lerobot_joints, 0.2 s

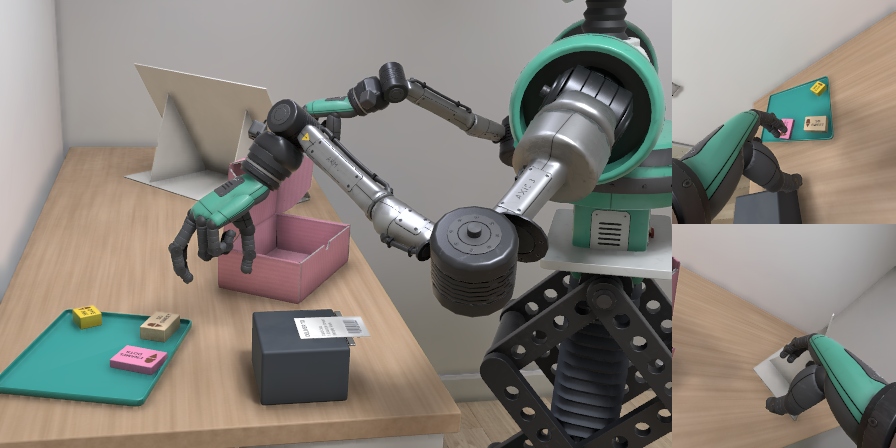R joints 35 43 -30 117 23 -70 38, 566 -190 1012, 33 2 -94, 94 8 34, 66, tips 15 6 125, 24 87 126, 6 87 125, -10 40 66, -21 39 60. L joints 27 59 -18 117 31 -98 68, 480 374 977, -1 1 -100, -74 -67 1, 69, tips 15 -5 124, 24 -90 125, 6 -90 125, -10 -40 66, -22 -39 59. Torso joints 294. Base. Camera -6 1339 1403, 30 -90 -31, -94 -33 5
{"right_j1.pos": 35.2, "right_j2.pos": 43.3, "right_j3.pos": -29.5, "right_j4.pos": 117.0, "right_j5.pos": 22.9, "right_j6.pos": -69.6, "right_j7.pos": 37.7, "right_grip.pos": 68, "right_thumb_x.pos": 15.1, "right_thumb_y.pos": 6.2, "right_thumb_z.pos": 124.9, "right_index_x.pos": 23.6, "right_index_y.pos": 86.7, "right_index_z.pos": 125.6, "right_middle_x.pos": 5.9, "right_middle_y.pos": 87.2, "right_middle_z.pos": 125.4, "right_ring_x.pos": -10.3, "right_ring_y.pos": 39.8, "right_ring_z.pos": 66.1, "right_little_x.pos": -21.4, "right_little_y.pos": 38.6, "right_little_z.pos": 59.6, "left_j1.pos": 27.1, "left_j2.pos": 59.1, "left_j3.pos": -18.4, "left_j4.pos": 116.7, "left_j5.pos": 30.9, "left_j6.pos": -97.5, "left_j7.pos": 67.8, "left_grip.pos": 72, "left_thumb_x.pos": 15.1, "left_thumb_y.pos": -5.5, "left_thumb_z.pos": 124.5, "left_index_x.pos": 23.7, "left_index_y.pos": -89.9, "left_index_z.pos": 125.4, "left_middle_x.pos": 6.1, "left_middle_y.pos": -89.5, "left_middle_z.pos": 125.1, "left_ring_x.pos": -9.8, "left_ring_y.pos": -40.4, "left_ring_z.pos": 65.6, "left_little_x.pos": -21.6, "left_little_y.pos": -38.9, "left_little_z.pos": 59.3, "t1.pos": 293.6, "forward.pos": 0.0, "left.pos": 0.0, "turn_left.pos": 0.0}

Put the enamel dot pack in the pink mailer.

{"right_j1.pos": 35.2, "right_j2.pos": 43.3, "right_j3.pos": -29.5, "right_j4.pos": 116.9, "right_j5.pos": 22.9, "right_j6.pos": -69.5, "right_j7.pos": 37.7, "right_grip.pos": 68, "right_thumb_x.pos": 15.2, "right_thumb_y.pos": 6.3, "right_thumb_z.pos": 124.9, "right_index_x.pos": 23.6, "right_index_y.pos": 85.8, "right_index_z.pos": 124.8, "right_middle_x.pos": 5.9, "right_middle_y.pos": 87.2, "right_middle_z.pos": 125.4, "right_ring_x.pos": -10.4, "right_ring_y.pos": 39.7, "right_ring_z.pos": 66.1, "right_little_x.pos": -21.0, "right_little_y.pos": 39.1, "right_little_z.pos": 59.1, "left_j1.pos": 36.2, "left_j2.pos": 52.2, "left_j3.pos": -22.7, "left_j4.pos": 104.6, "left_j5.pos": 22.2, "left_j6.pos": -107.0, "left_j7.pos": 76.1, "left_grip.pos": 71, "left_thumb_x.pos": 15.1, "left_thumb_y.pos": -4.5, "left_thumb_z.pos": 124.5, "left_index_x.pos": 23.7, "left_index_y.pos": -88.9, "left_index_z.pos": 125.4, "left_middle_x.pos": 5.9, "left_middle_y.pos": -88.5, "left_middle_z.pos": 125.1, "left_ring_x.pos": -9.9, "left_ring_y.pos": -40.4, "left_ring_z.pos": 65.4, "left_little_x.pos": -21.2, "left_little_y.pos": -38.8, "left_little_z.pos": 59.8, "t1.pos": 293.6, "forward.pos": 0.1, "left.pos": 0.1, "turn_left.pos": 0.0}
